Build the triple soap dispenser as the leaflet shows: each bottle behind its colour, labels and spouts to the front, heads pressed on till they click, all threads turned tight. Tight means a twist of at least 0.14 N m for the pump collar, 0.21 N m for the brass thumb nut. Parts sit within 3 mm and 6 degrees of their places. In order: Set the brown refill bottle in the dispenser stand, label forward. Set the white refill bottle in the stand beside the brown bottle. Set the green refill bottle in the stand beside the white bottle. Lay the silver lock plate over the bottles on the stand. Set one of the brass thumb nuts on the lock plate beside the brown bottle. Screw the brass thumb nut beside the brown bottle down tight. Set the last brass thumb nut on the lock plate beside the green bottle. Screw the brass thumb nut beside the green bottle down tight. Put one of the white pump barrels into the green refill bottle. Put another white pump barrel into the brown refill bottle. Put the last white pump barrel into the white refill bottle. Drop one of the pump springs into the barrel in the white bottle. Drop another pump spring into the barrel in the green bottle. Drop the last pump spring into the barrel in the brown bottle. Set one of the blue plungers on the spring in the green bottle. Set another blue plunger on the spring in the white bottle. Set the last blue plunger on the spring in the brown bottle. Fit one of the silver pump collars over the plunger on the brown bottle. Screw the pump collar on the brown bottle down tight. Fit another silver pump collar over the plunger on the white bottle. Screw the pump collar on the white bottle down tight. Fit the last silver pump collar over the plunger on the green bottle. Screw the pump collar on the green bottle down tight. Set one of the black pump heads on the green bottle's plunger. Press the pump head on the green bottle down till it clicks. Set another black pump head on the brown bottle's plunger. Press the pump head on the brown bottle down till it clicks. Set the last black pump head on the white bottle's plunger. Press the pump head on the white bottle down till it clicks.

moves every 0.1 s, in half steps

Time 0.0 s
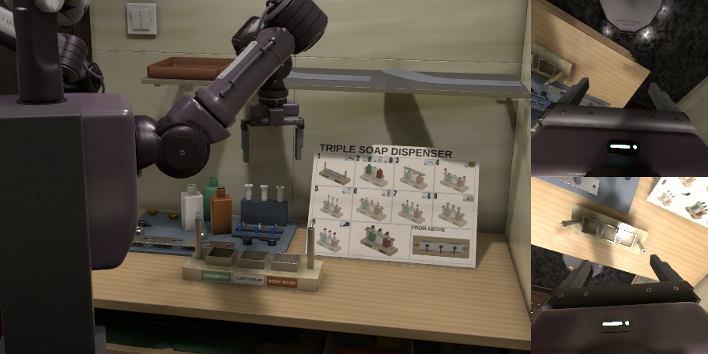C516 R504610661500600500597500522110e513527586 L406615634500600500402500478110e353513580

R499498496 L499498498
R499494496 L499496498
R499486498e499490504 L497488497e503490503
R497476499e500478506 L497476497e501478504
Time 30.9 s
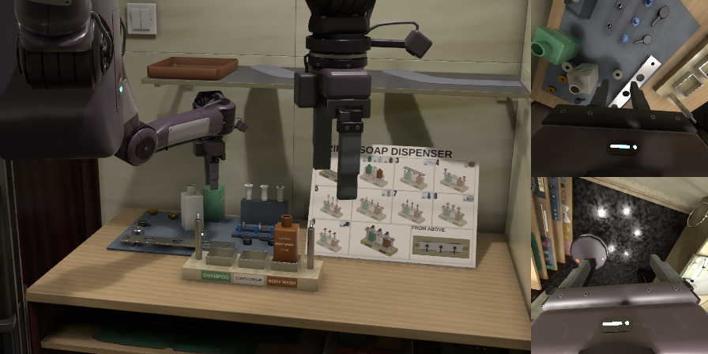C516 R520562453500600500515500401110e445478449 L464644722500600500537500407039e426596648

L454500560500464500500
L454502560500466500500
L457502556500468500500
L461502551500470500500
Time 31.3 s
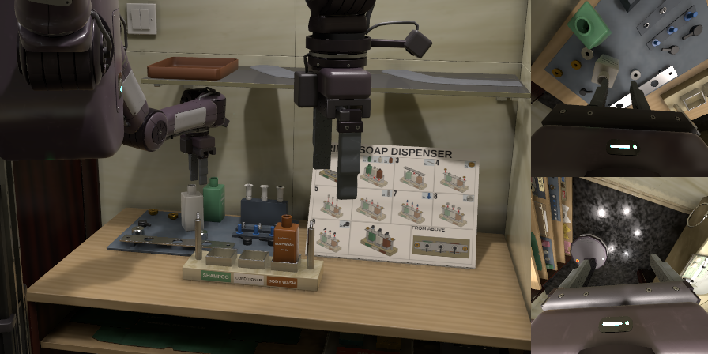C516 R520561453500600500515500401110e445479449 L454645735501600499560499420039e432590655

L467502538502476499500
L477500525503484501500
L488498513501492502500
hold
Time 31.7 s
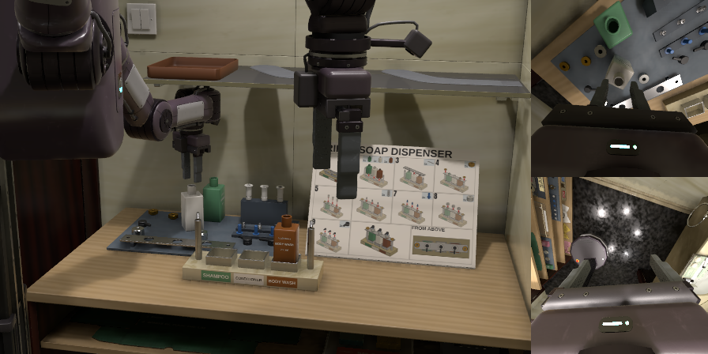C516 R520561453500600500515500401110e445478449 L450645740500600499568499427039e434586660

hold
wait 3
L497498497
hold
L499498496
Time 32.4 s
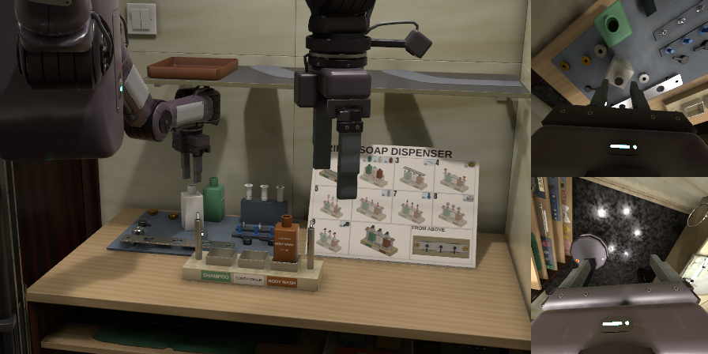C516 R520561453500600500515500401110e445478449 L450645740500600500568500426039e434586660

hold
hold
L498514501
L496532501
L498538501
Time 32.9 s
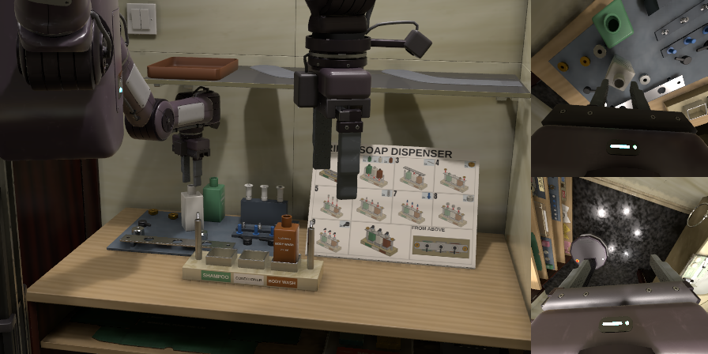C516 R520561453500600500515500401110e445478449 L450649740500600500568500426039e436586659

L498534501
L497520499
hold
hold
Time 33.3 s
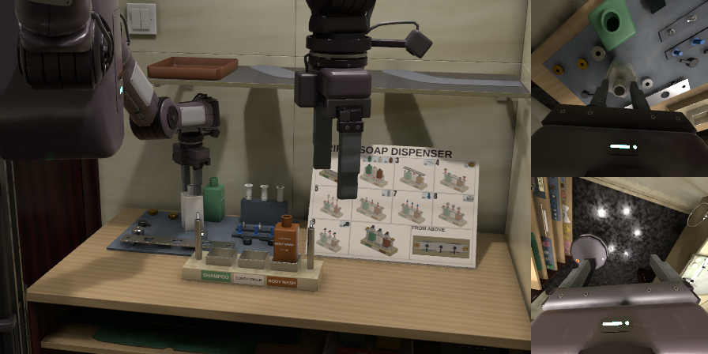C516 R521561453500600500515500401110e445478449 L450654740500600500568500426039e438586659

L497496499502500499481
L499498498
hold
hold
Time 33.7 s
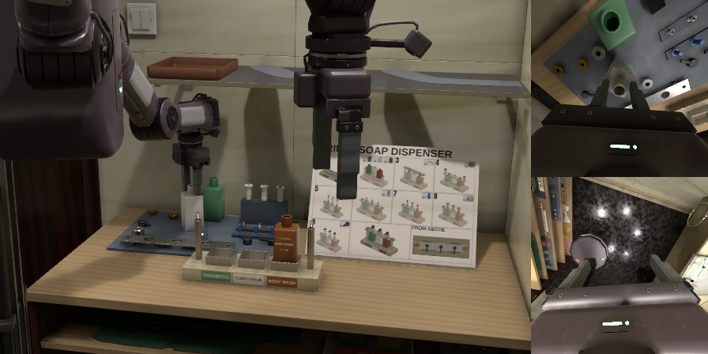C516 R520561453500600500515500401110e445478449 L450654740500600500568500426030e438586658

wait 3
L497498499500500500496
hold
hold
L500484494500504500500
L504470488500508500500
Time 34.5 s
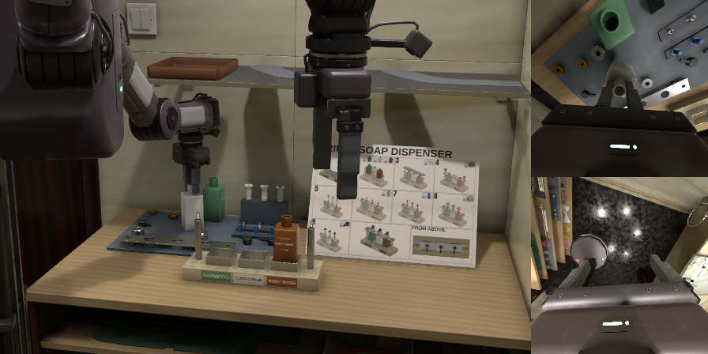C516 R520561453500600500515500401110e445478449 L450653740500600500567500426023e437586658

L510468475500518500500
L517472464500526500500
L521480458500532500500
L523486453500534500500
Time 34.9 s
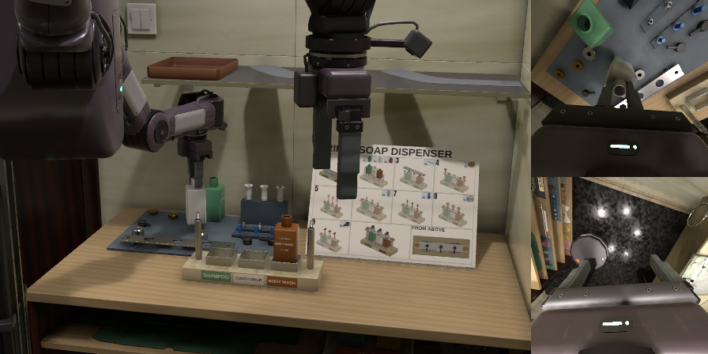C516 R520561453500600500515500401110e445478449 L454647733500600501552501414023e432591654

L523490451500534500500
L523490453499534498500
L523492453497534499500
L523494453498536501500
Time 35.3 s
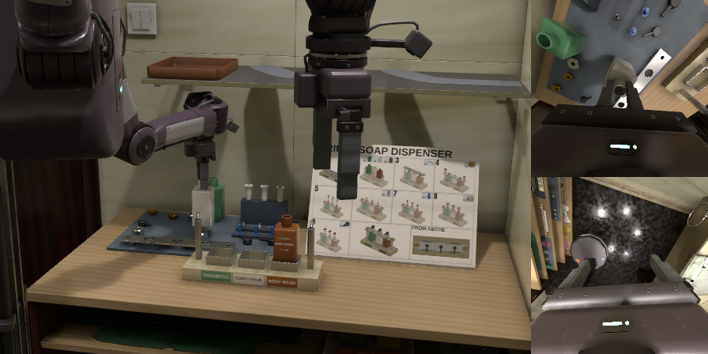C516 R520561453500600500515500401110e445478449 L460645722500600500527500404023e425596648

L521496454500536500500
L523496453500534500500
L523496453500534500500
L523494453500536500500
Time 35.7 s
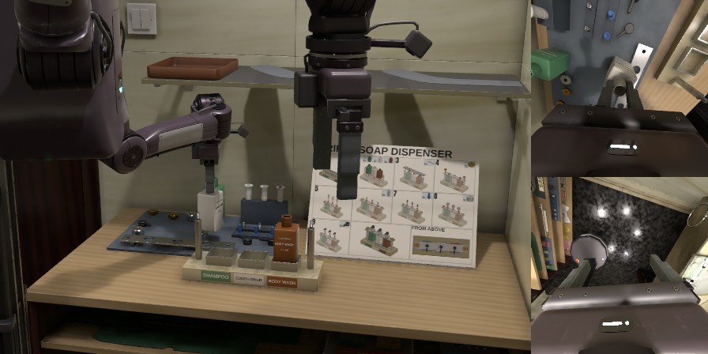C516 R520562453500600500515500401110e445478449 L465644712500600501500501400023e420599643

L523494453500534500500
L522494456500534500500
L522494456499534498500
L522494456500534500500
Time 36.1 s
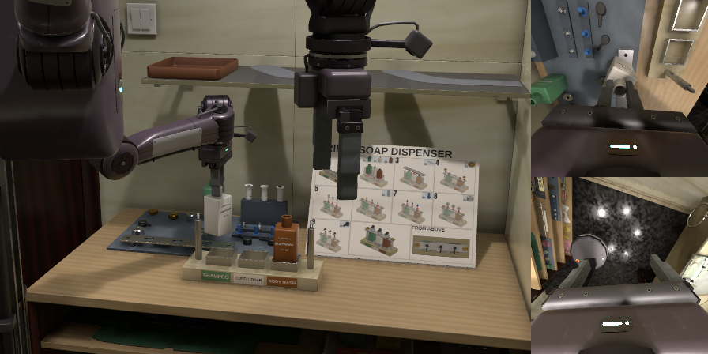C516 R520562453500600500515500401110e445478449 L471643702500600501473501404023e417601639

L524492455500536500500
L524492455498536501500
L524492455498534501500
L522490456500534500500
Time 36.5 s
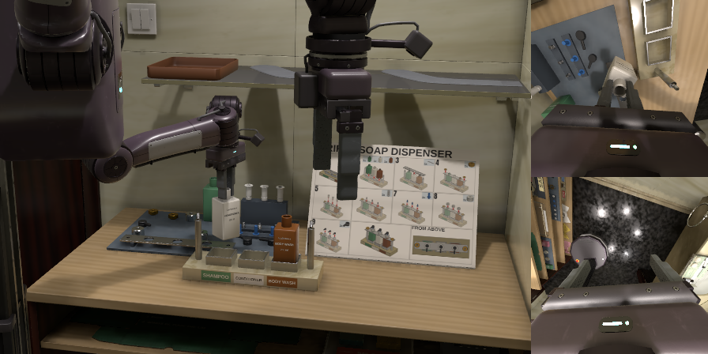C516 R521562452500600500515500401110e445478449 L477642691500600500448500415023e415602636

L522490456499534498500
L524492455499534498500
L524492455500536500500
L524492455498536501500
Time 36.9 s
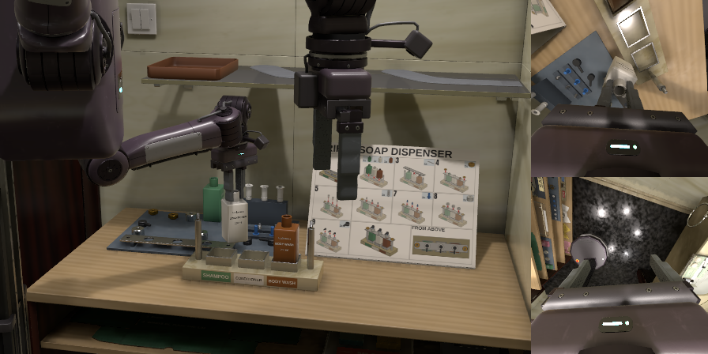C516 R520562452500600500515500401110e445478449 L483640681500600501427500432023e414603634

L522492456498534501500
L524494455500534500500
L521496454500534500500
L521496454499534498500
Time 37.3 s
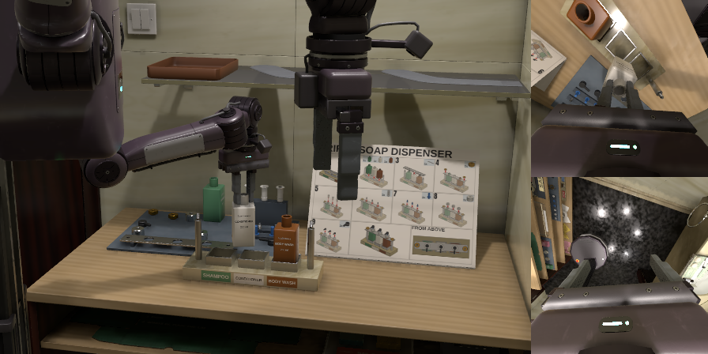C516 R521562452500600500515500401110e445478449 L488639671499600500411500454023e414603632

L522496456497534499500
L520496461498530501500
L515496471500522500500
L510498481499516498500
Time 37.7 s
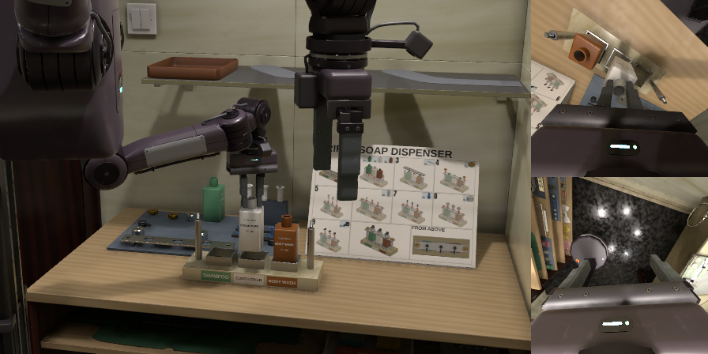C516 R521562452500600500515500401110e445478449 L493638662499600500403499475023e415604630

L505500490499510498500
hold
hold
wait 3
L497500503
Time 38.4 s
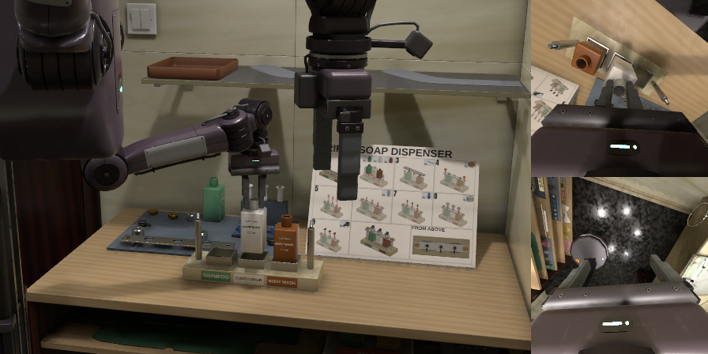C516 R521562452500600500515500401110e445478449 L494638661500600500402500480023e415604629

L498500505
hold
hold
hold
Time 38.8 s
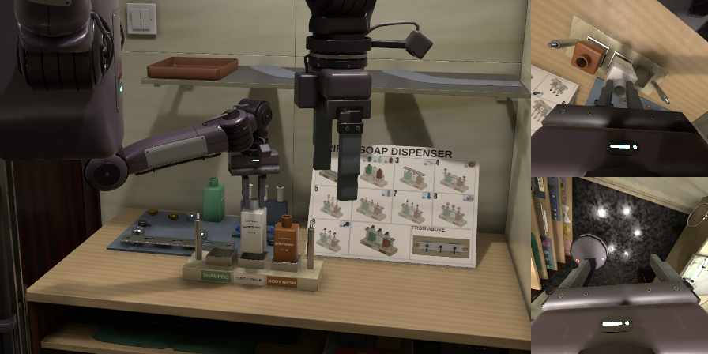C516 R521562452500600500515500401110e445478449 L494638661500600500402500479023e415604629

L497510499
L497520499
L497522499
L498520501
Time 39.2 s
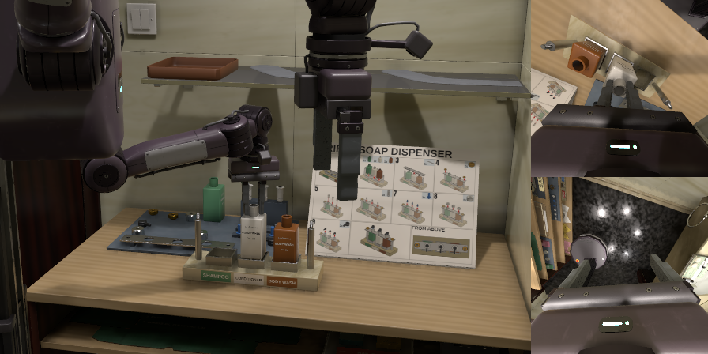C516 R521562452500600500515500401110e445478449 L494643661500600500402500479023e415605627

L498524501
L498526501
L498516501
L498506501
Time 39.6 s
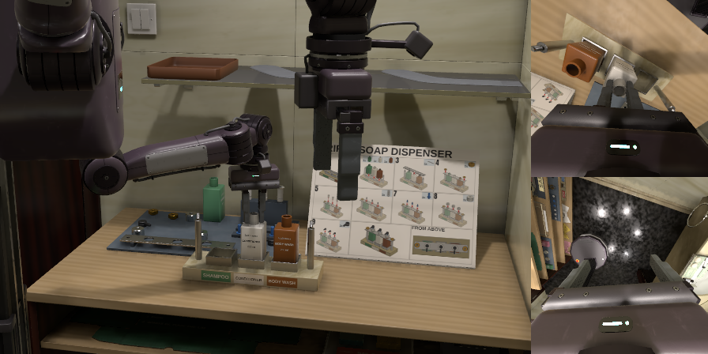C516 R521562452500600500515500401110e445478449 L494647661500600500402500479023e416605625

hold
hold
hold
L496498501500500500516
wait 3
